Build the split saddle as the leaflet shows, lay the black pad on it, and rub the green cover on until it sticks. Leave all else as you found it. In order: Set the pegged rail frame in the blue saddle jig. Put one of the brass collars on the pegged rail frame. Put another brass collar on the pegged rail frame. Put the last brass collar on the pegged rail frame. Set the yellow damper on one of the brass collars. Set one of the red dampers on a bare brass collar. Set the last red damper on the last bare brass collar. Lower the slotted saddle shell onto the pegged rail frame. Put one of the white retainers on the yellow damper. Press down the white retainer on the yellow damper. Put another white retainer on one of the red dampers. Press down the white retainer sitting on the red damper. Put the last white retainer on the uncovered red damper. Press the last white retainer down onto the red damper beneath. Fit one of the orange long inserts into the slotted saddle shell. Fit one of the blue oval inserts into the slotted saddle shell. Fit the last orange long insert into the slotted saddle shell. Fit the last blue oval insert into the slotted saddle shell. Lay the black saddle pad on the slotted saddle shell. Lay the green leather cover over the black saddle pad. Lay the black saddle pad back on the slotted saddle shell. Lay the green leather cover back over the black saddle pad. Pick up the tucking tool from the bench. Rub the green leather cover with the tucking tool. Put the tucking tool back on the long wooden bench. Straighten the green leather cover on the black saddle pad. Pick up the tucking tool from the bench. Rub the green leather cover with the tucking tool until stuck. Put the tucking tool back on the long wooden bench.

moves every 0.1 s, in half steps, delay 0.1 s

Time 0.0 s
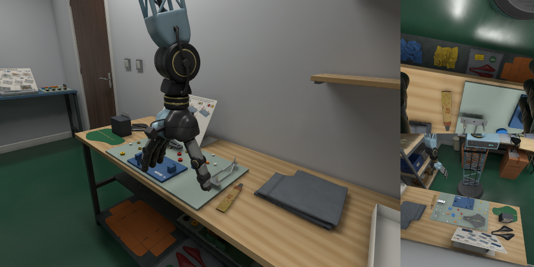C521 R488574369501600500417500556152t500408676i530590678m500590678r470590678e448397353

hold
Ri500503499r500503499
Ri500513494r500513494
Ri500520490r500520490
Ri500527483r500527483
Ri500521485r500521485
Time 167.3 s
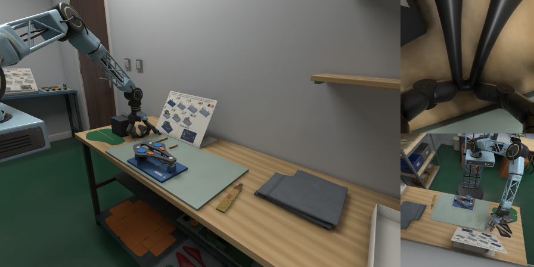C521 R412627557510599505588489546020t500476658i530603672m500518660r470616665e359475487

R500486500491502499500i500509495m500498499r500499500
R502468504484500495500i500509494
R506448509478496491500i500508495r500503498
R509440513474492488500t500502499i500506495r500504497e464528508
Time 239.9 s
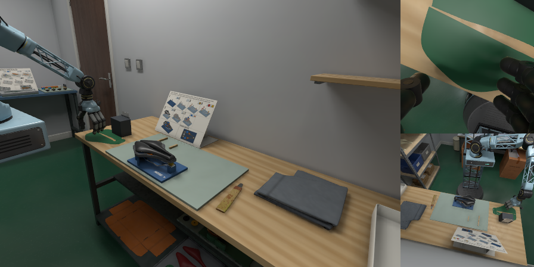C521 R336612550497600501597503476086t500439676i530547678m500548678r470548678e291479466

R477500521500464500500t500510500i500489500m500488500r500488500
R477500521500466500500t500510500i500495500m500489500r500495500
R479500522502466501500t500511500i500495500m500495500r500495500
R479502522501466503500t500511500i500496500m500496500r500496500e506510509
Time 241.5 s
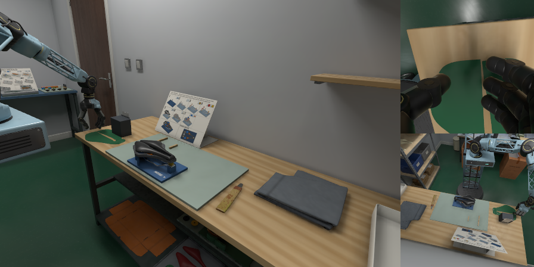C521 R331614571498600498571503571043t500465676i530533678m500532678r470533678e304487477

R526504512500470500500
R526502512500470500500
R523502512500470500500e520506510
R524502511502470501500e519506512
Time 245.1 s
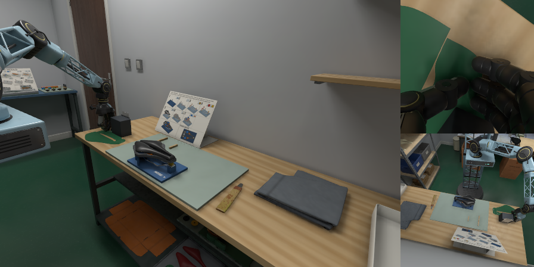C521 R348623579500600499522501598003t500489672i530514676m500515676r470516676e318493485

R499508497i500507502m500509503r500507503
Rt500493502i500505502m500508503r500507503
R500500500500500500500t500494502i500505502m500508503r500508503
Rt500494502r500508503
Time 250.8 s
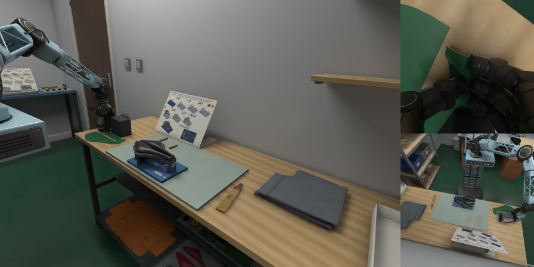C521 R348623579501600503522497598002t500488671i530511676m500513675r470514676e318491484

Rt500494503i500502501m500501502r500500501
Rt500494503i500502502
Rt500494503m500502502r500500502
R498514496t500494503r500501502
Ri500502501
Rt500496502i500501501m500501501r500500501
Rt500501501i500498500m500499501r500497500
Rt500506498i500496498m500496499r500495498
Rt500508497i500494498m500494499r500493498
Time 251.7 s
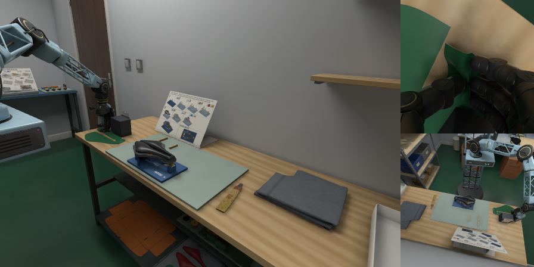C521 R348623578501600502522498598003t500486673i530511677m500512677r470514677e318491484

Rt500508497r500493498
Rm500495499
Ri500498500r500495499
Rt500507498
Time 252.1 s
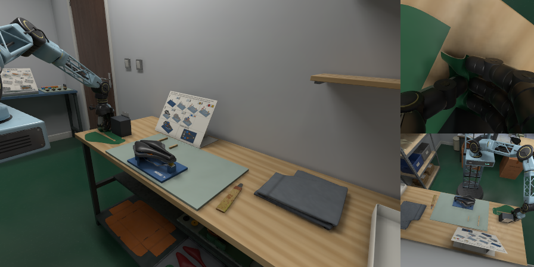C521 R348623578501600502522498598000t500489673i530505675m500511676r470510676e318491484

Rm500494499
R498512496i500499500
Ri500498500r500495499
Rt500507497
R498510496m500493498
Rt500508497r500495498
hold
R499506497
Rm500492499
R499502497i500499500
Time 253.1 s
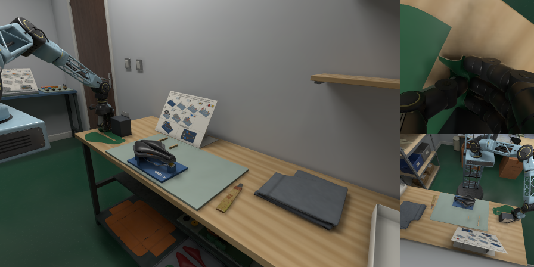C521 R348623578501600502522498598000t500489673i530503675m500512677r470507676e318491484

R499500497
Rt500508496i500498499m500491497r500497499
R498502499r500497499
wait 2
R496500500
R493500500
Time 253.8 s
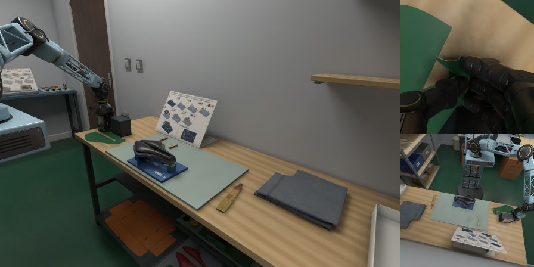C521 R348622578500600502522498598000t500489673i530502675m500512678r470506676e318491484

R491500499
R493500500
R492500502
R490500501
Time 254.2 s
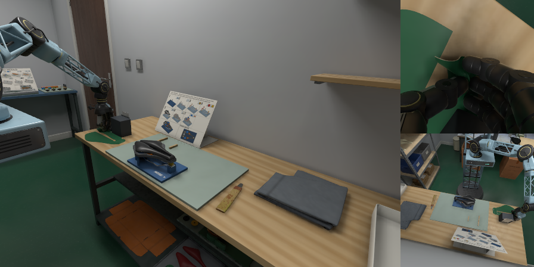C521 R347622578500600502522498598000t500489673i530502675m500512678r470506676e317491484

R490500501
R490500501
R490500501r500497499
R490500501
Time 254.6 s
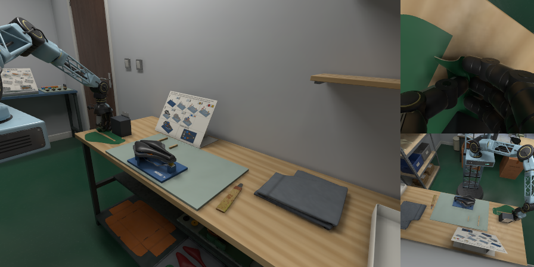C521 R346622579501600502522498598000t500489673i530502675m500512678r470506676e317491484

R487500501e491508499
R487500501t500508497
R487500501
R487500501
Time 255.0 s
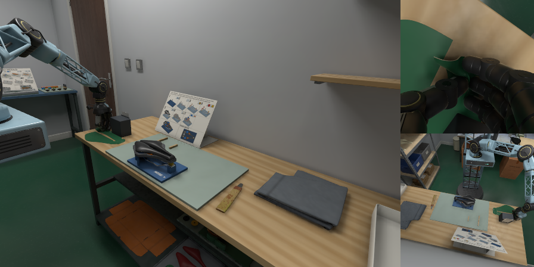C521 R344622579501600502522498598000t500490673i530502675m500512678r470506676e315492483

R487500501t500509496
R486500500i500499500m500490497r500496499
hold
hold
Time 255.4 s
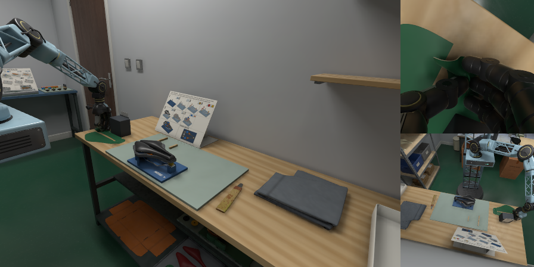C521 R343622579501600502522498598000t500490673i530501675m500512678r470506676e315492483

hold
R489500502
R485502502
R482502503
R482500503
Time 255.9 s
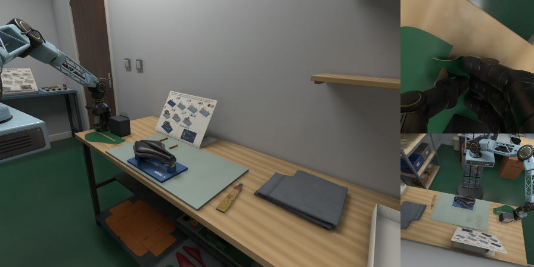C521 R342622579501600502522498598000t500490673i530501675m500512678r470505676e314492483

R482500503
R480502502
R480502502
R482500503
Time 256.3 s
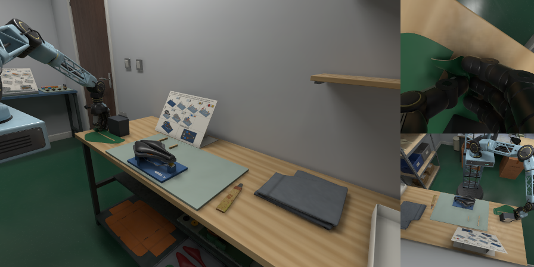C521 R340622579501600502522498597000t500490673i530501675m500512678r470505676e313493483

R482502503
R482502503
hold
hold
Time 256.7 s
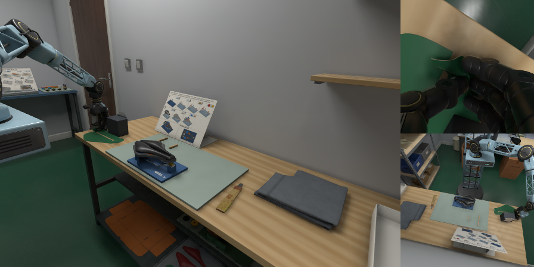C521 R338622580501600502522498597000t500490673i530501675m500512678r470505676e313493482

hold
hold
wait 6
R494498498
R495494497
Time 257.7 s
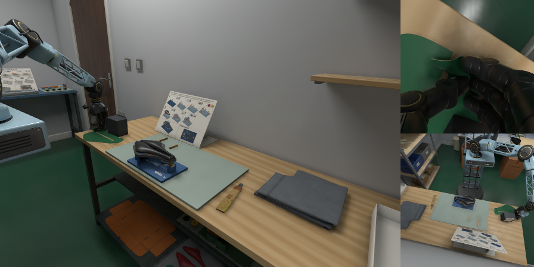C521 R337622580501600502522498598000t500490673i530501675m500512678r470505676e312493482

R496490495m500490496
R499488494i500499500
R499488494
R499488494
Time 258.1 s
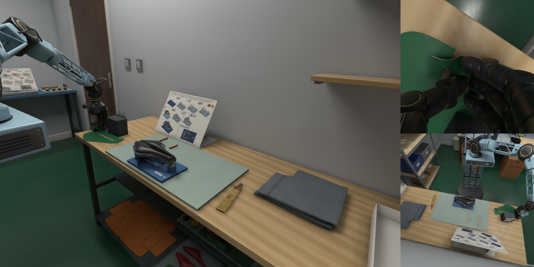C521 R338620578500600502522498598000t500490673i530501675m500512678r470506676e312490482

R500486493r500496498
R501486491
R500488488
R500488488
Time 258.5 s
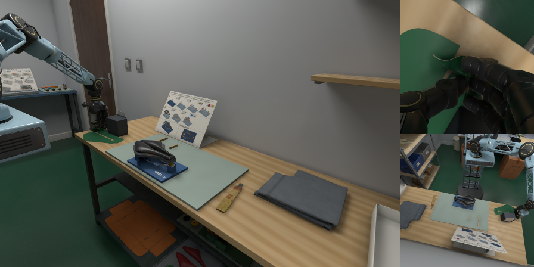C521 R339618577500600502522498598000t500490673i530500675m500512678r470505676e312487481

R499486490
R502486489t500509496m500489496r500497499
R502488489
R502488489t500509496e493488493
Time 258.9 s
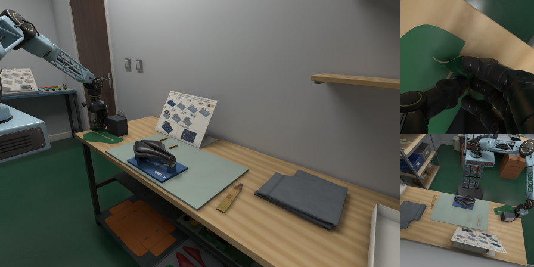C521 R339616575500600502522498597000t500491673i530500675m500513679r470502675e311484480

R500488488e490490494
R500488488
R502488489i500499500m500487495
R502486489
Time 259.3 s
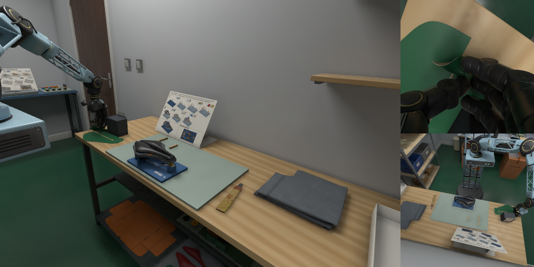C521 R340614572500600502522498598000t500492673i530500675m500514680r470502675e310482478

R500484493
R498482496r500499500
R497482498
R496480500
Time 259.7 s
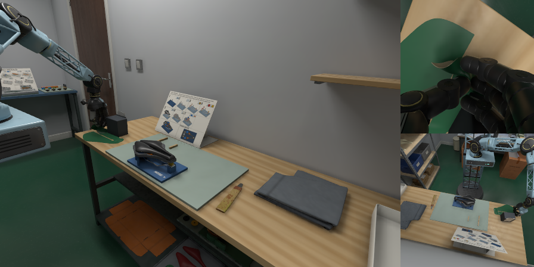C521 R341612571500600502522498597000t500492673i530499675m500514680r470501675e310480478

R496478500t500508496
R497480501m500485494
R497484501
Rt500506498i500499500
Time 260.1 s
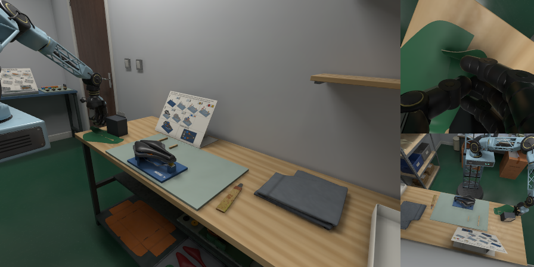C521 R340609571500600502522498598000t500494672i530499675m500511679r470501675e310477477

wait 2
Rt500507497r500499500
hold
R500496500t500513493i500496498m500484493r500495498
R500494500t500513493
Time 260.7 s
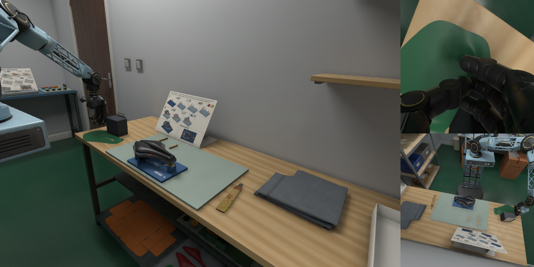C521 R340609571500600502522498598000t500495672i530498674m500512679r470499674e310477477

Rt500507496i500500499m500487495r500499500
Rt500501499i500505502m500490496r500504502
R500498500t500495502i500508504m500493498r500507504
R499476497t500493503i500508504m500495499r500507504
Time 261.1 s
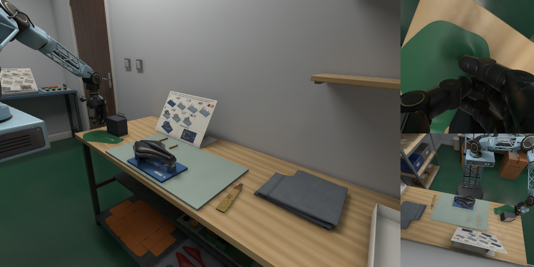C521 R340608571500600502522498598000t500493672i530500675m500511679r470500675e310477477

R497446493t500494502m500496499r500505502
R494426491
R491424492i500501500e488456474
R494448494t500505498i500497499m500494498r500497499
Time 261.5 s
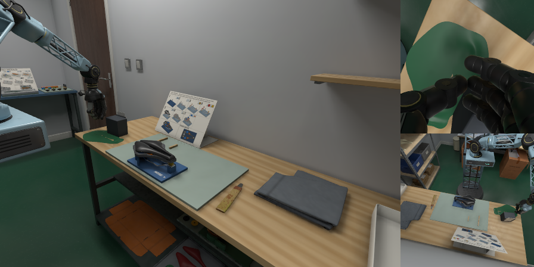C521 R339595570500600502522498597000t500488674i530505677m500509679r470505677e309468472

R499478497t500515492i500492496m500489495r500492496
Rt500522488i500488494m500486493r500488494
Rt500515492i500494497m500489495r500494497
Rt500507496i500501501m500491496r500501501
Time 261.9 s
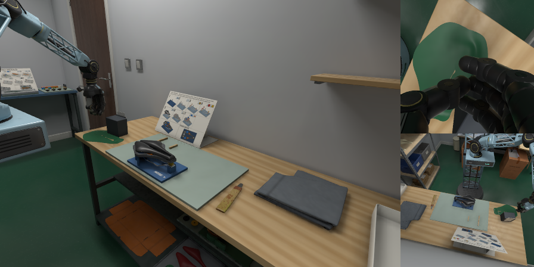C521 R339592570500600502522498597000t500494672i530495673m500510679r470496673e308467471

Rt500500499i500506503m500494497r500507503
Rt500495501i500509504m500498499r500509504
Rt500471510i500522508m500522506r500522508
Rt500438510i500563509m500554508r500563509
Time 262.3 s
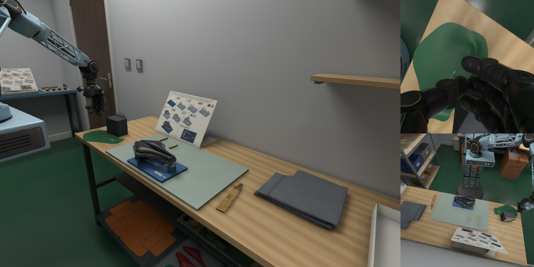C521 R339592570500600502522498598005t500485675i530507678m500514680r470507678e308467471

Rt500426503i500572504m500578499r500572504
Rt500446497
Rt500466492
Rt500482494i500520494m500509496r500520494
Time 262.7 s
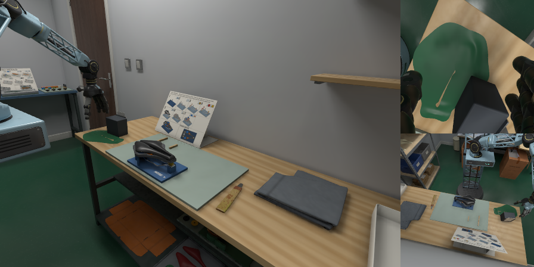C521 R339592570500600502522498598150t500416680i530576683m500589680r470576683e308467471

Rt500489496r500514495
hold
R503492499501502498500m500501499
R508474495500506500500t500500499m500500499
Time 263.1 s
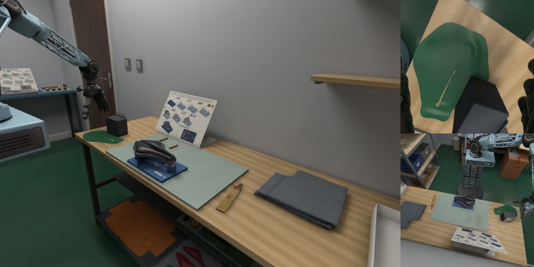C521 R339591570501600502523498597152t500405676i530590678m500591679r470590678e308466471

R511460493500514500500t500501500
R512464496500526500500t500501500
R509476496500534500500
R511484498500536500500
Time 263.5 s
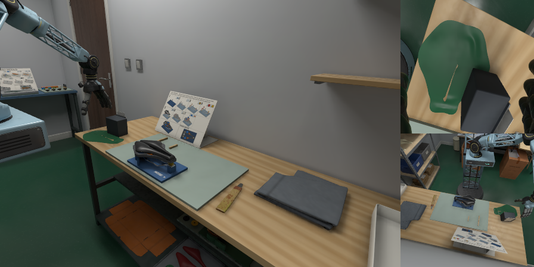C521 R341585569501600502539498592152t500407676i530590678m500591678r470590678e308463469

R515484498500536500500
R517484499498538499500e493508500
R517488499497538501500e493510500
R517490499500536500500e494508501
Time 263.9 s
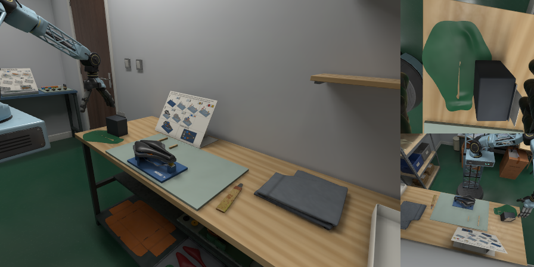C521 R344582568501600501563498577152t500407676i530590678m500591678r470590678e307464469

R520490498500536500500e497504501
R520492498500536500500e498508503
R521496501500536500500
R522498500500536500500
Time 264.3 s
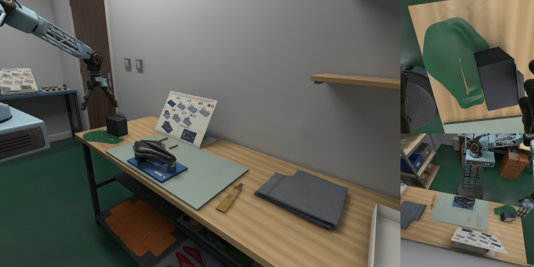C521 R349580568501600501582498557152t500407676i530590678m500591678r470590678e306465469

R522498500500536500500
R523500501500538500500
R523500501500538500500
R522498500500536500500e500512507
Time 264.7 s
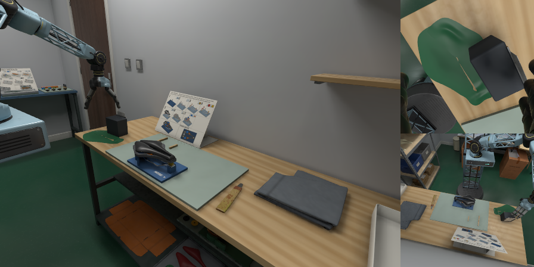C521 R353580568501600501595499532152t500407676i530590678m500591678r470590678e307467471

R522498500500536500500e498514506
R521498501500536500500e500514507
R521500501500536500500e503510507
R523498501500536500500e505510508
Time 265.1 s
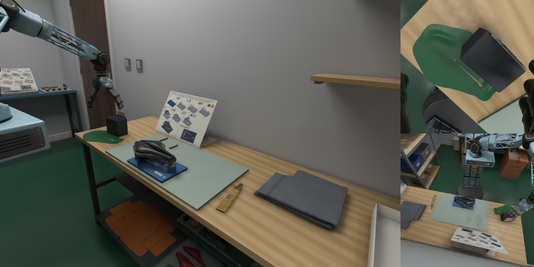C521 R358580569501600500600499505152t500407676i530590678m500591678r470590678e307469472

R522498500500536500500e505510508
R522500500500538500500e503512507
R522500500500538500500e505510508
R522504500500536500500e505512508
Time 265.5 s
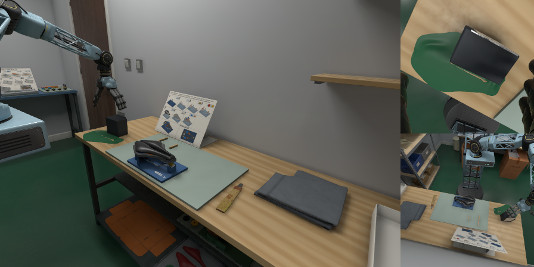C521 R362579568501600500597499476152t500407676i530590678m500591678r470590678e308472473

R521506501502536501500e504514509
R518510502502536501500e504516509
R518516502500534500500e505518510
R521536504500526500500e509528515
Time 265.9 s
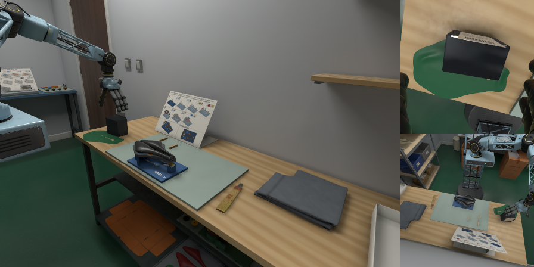C521 R366582569500600500587500451152t500407676i530590678m500591678r470590678e309475475

R523552505500516500500e512536519
R518558505500508500500e512536519
R512548503e508530514
R506526502
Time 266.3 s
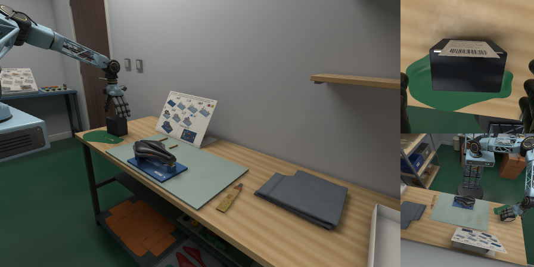C521 R370593570500600500583500444152t500407676i530590678m500591678r470590678e311482479

hold
R500498500
hold
R500506500t500503500i500498500m500497500r500497500
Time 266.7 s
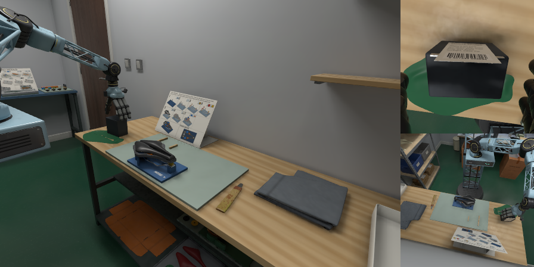C521 R370594570500600500583500444152t500407676i530590678m500591678r470590678e311483479

R502522501t500505500i500495500m500495500r500494500
R503538502t500505500
R503546502t500504500i500496500m500496500r500495500
R502546501t500504500i500496500m500496500r500495500
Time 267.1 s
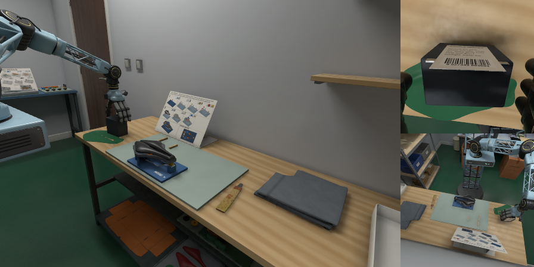C521 R371601571500600500583500444149t500413676i530585679m500585678r470584678e312487481

R500540500i500496500m500496500r500495500e498528506
R498530499t500503500i500496500m500496500r500495500
R498520499t500503500i500497500m500496500r500495500
R500512500i500497500m500496500r500496500
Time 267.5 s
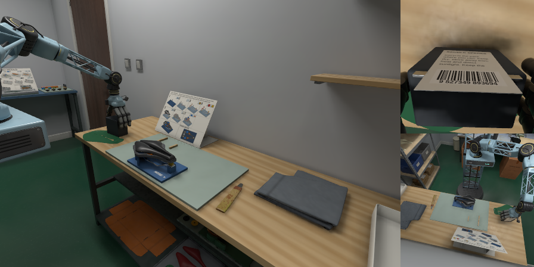C521 R371608571500600500583500444139t500417676i530579679m500579679r470577678e312491482

Rt500503499i500497499m500497499r500496499
Rt500503499i500497499m500497499r500496499
R501498498t500504500i500496500m500496500r500495500
Rt500504500i500495500m500495500r500494500
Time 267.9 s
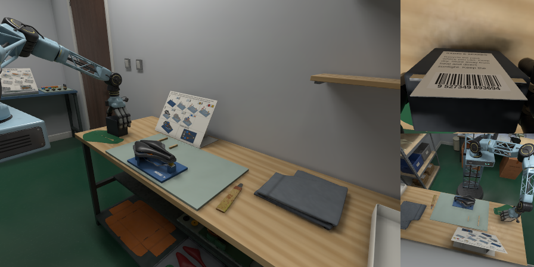C521 R371609571500600500583500444131t500421676i530575678m500575678r470571678e313492482

Rt500504500i500495500m500495500r500494501
Rt500504500i500495500m500495500r500494500
Rt500504500i500495500m500495500r500499500
Rt500504500i500495500m500495500
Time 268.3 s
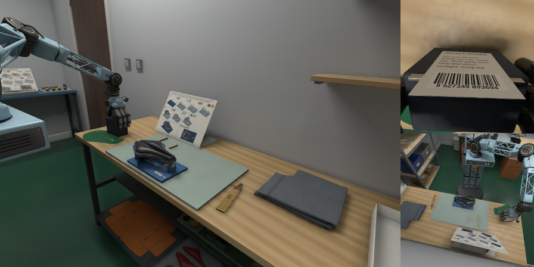C521 R371609570500600500583500445120t500425676i530569678m500568678r470567678e313492482

Rt500502500i500495500m500495500
Ri500499500m500499500r500498500
Rt500513502i500494501m500493501r500491501
Rt500526501i500488501m500487501r500485501
Rt500532500i500483501m500483501r500482501
Rm500483501
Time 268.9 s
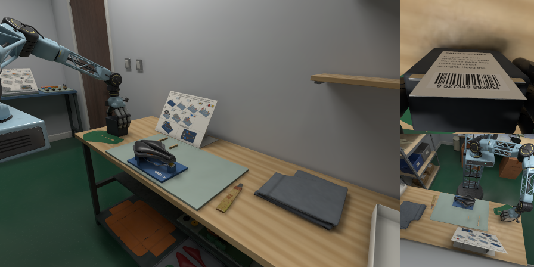C521 R371609571500600500583500445114t500429676i530567678m500567678r470567678e312492482

Rt500531500i500481501m500481501r500480501
R500496500
R500492500
R500490500
R501488498
R501484498
R500480500
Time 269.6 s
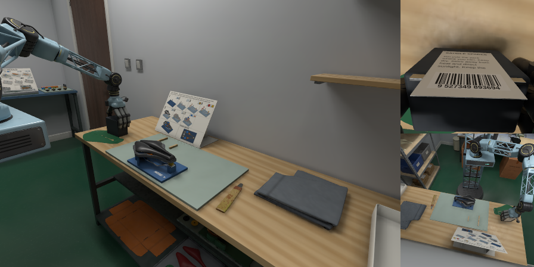C521 R371609570501600499583499445114t500429676i530566678m500566678r470566678e312491482

R500476500
R500472500
R501472498
R501476498
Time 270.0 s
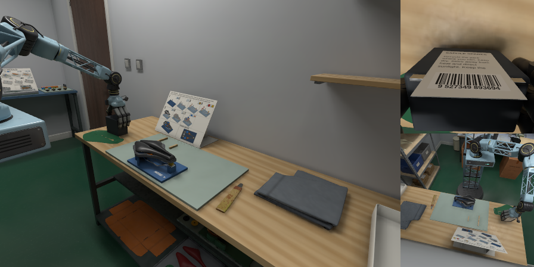C521 R371607571500600500583500444114t500429676i530566678m500566678r470566678e312490482

R501468498
hold
R501476498
hold
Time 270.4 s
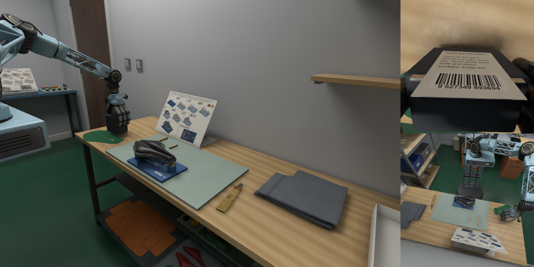C521 R371604571500600500583500444114t500429676i530566678m500566678r470566678e312488481

hold
hold
R500482496
hold
